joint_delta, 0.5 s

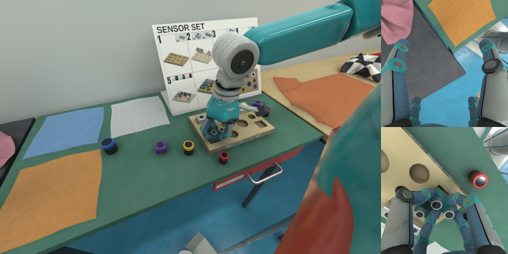R joints 24 63 -57 121 52 -77 -11, 302 -310 828, 1 0 -100, 31 95 1, 44, tips 0 -29 123, 13 0 123, 0 28 123, -18 0 123. L joints 79 59 -73 103 -88 85 -42, 459 234 1051, 0 -1 -100, -21 -98 1, 126, tips 0 73 123, 73 0 123, 0 -73 123, -73 0 123. Torso joints 538. Base. Head -42 44. Camera 137 -55 1136, 53 -48 -70, -67 -74 0

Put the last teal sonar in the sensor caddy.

R497493497496488499510485t500507498i490500496m499489497r510500496 B500500500 E501500
